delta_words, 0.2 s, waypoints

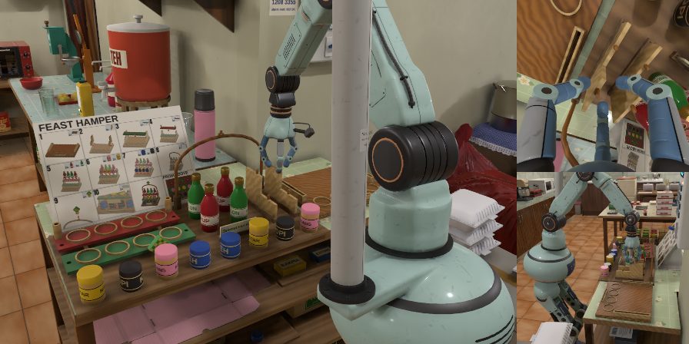R 73 495 1202, 0 100 1, -85 0 -53, 40, tips 0 -28 147, 25 14 147, -25 14 147. Base. Camera 634, 1 40 92, 100 -3 0

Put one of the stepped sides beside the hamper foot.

R down 50 ccw 1 close 16t500509500i493495500m507496500 B500500500
